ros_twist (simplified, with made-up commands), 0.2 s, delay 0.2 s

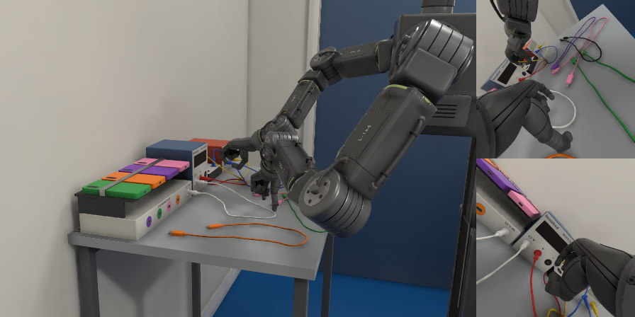R 570 -210 900, 41 -11 -90, 90 -6 42, 6, tips 14 26 90, 15 53 91, 5 37 62, -8 33 56, -18 33 50. L 406 -28 860, 2 -3 -100, -54 84 -3, 44, tips 12 -1 100, 13 -78 101, 5 -36 63, -9 -34 55, -18 -33 50. Base. Camera 176 1079 1255, 26 -93 -24, -96 -27 1

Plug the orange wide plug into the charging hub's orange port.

right_twist: {linear: {x: -0.009, y: -0.005, z: -0.016}, angular: {x: -0.26, y: -0.60, z: 0.78}}
right_gripper: {position: 0.006}
right_thumb: {thumb_x: 0.000, thumb_y: 0.000, thumb_z: 0.000}
right_index: {index_x: 0.000, index_y: 0.000, index_z: 0.000}
right_middle: {middle_x: 0.000, middle_y: 0.000, middle_z: 0.000}
right_ring: {ring_x: 0.000, ring_y: 0.000, ring_z: 0.000}
right_little: {little_x: 0.000, little_y: 0.000, little_z: 0.000}
left_twist: {linear: {x: 0.070, y: 0.078, z: 0.072}, angular: {x: 0.04, y: -0.17, z: -0.15}}
left_gripper: {position: 0.028}
left_thumb: {thumb_x: 0.005, thumb_y: -0.052, thumb_z: -0.037}
left_index: {index_x: 0.000, index_y: 0.049, index_z: -0.033}
left_middle: {middle_x: 0.000, middle_y: 0.000, middle_z: 0.000}
left_ring: {ring_x: 0.000, ring_y: 0.000, ring_z: 0.000}
left_little: {little_x: 0.000, little_y: 0.000, little_z: 0.000}
cmd_vel: {linear: {x: 0.000, y: 0.000}, angular: {z: 0.00}}
